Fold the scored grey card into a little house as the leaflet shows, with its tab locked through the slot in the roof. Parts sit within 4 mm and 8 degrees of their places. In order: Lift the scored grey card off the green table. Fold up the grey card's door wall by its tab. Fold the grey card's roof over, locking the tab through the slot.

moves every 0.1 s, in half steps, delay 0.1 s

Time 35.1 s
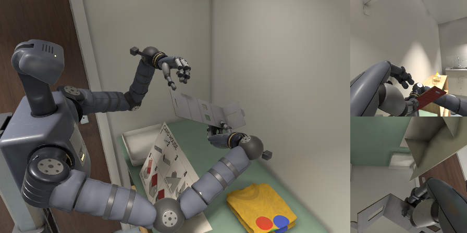C532 R534653480494479598439578513000t515540623i521551626m505550625r487547621l473549610e487666391 L498611484521555419429565526030t515476625i524431625m506431625r490460566l479460560e440667562

L508526465
L507524468t500495500i500504500m500504500
L506520470t501493498i500502499m500502499
L505516474t501484496i499507499m500507498r500500498l500500498
L503510484t500496499i500502500m500502500r500499500l500501500
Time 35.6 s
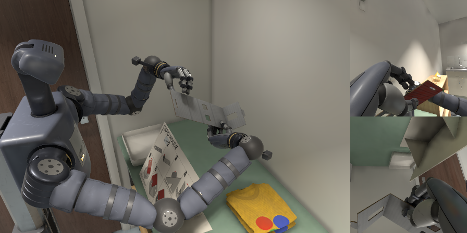C532 R534653480494479598439578513000t515540623i521551626m505550625r487547621l473549610e487666391 L500617475522554419429566525024t515472624i524434625m506434625r490460566l479460560e441671558

Lt500492498i499505499m500505499r500500498l500500499
Lt499507502i500498501m500498501r500500501l500500501
Lt500498500i500502500m500502500r500501500l501500500
Lt500503502i501500501m500501501r500500502l501500501
L500500500t500499501i500504500m500504500r500500501
Lt500498501i500504500m500504500
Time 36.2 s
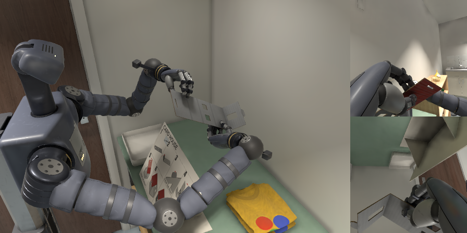C532 R534653481494479598439578513000t515540623i521551626m505550625r487547621l473549610e487666391 L500618473522554419429566525013t515466623i524438625m506438625r490460565l479461559e442672557

Lt500496500i500505500m500504500
Lt500496500i500505500m500504500
Lt500496500i500505500m500504500
Lt500496500i500505500m501504500
Lt500496500i500505500m501504500
